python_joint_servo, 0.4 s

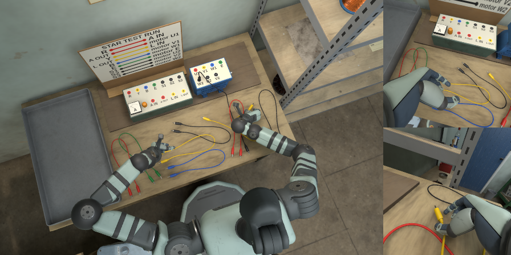R joints 29 36 123 94 -1 102 -24, 506 -283 833, 52 -10 -85, -20 -98 0, 15, tips 13 20 104, 13 59 105, 5 36 60, -9 34 54. L joints 121 55 52 128 47 4 40, 425 150 1012, -7 -76 -65, -57 -51 65, 17, tips 12 -19 105, 13 -60 105, 6 -37 63, -9 -34 56. Torso joints 813. Base. Camera 180 129 2268, 23 -7 -97, -32 -95 0
right.servo_j([0.511, 0.624, 2.141, 1.643, -0.015, 1.778, -0.420])
right.gripper.move(0.015)
right.move_thumb(0.013, 0.020, 0.104)
right.move_index(0.013, 0.059, 0.105)
right.move_middle(0.005, 0.036, 0.060)
right.move_ring(-0.009, 0.034, 0.054)
left.servo_j([2.103, 0.961, 0.901, 2.236, 0.822, 0.070, 0.702])
left.gripper.move(0.017)
left.move_thumb(0.012, -0.019, 0.105)
left.move_index(0.013, -0.060, 0.105)
left.move_middle(0.006, -0.037, 0.063)
left.move_ring(-0.009, -0.034, 0.056)
torso.move(0.813)
base.move(0.000, 0.000, 0.000)

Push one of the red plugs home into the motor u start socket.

right.servo_j([0.487, 0.661, 2.160, 1.764, -0.023, 1.857, -0.432])
right.gripper.move(0.017)
right.move_thumb(0.012, 0.019, 0.104)
right.move_index(0.012, 0.060, 0.105)
right.move_middle(0.005, 0.036, 0.062)
right.move_ring(-0.009, 0.034, 0.055)
left.servo_j([2.103, 0.961, 0.901, 2.237, 0.822, 0.070, 0.702])
left.move_index(0.013, -0.061, 0.105)
left.move_middle(0.005, -0.037, 0.063)
left.move_ring(-0.009, -0.034, 0.055)
